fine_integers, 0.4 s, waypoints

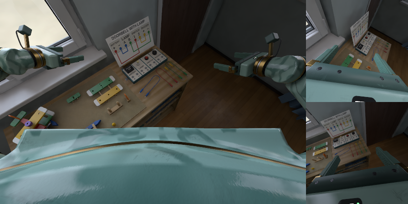R 454 -322 1198, 71 41 -57, 50 -87 0, 110. L 495 365 1198, 74 -36 -57, -44 -90 0, 110. Base. Camera 74 0 1605, 41 0 -91, 0 -100 0
45378,-32190,119755,-24974,-6686,-13068,11000,49455,36517,119823,25478,-5825,13304,11000,0,0,0

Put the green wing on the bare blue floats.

45403,-32188,109528,-24971,-6690,-13069,11000,49471,36497,109628,25480,-5821,13301,11000,3,-5,-1
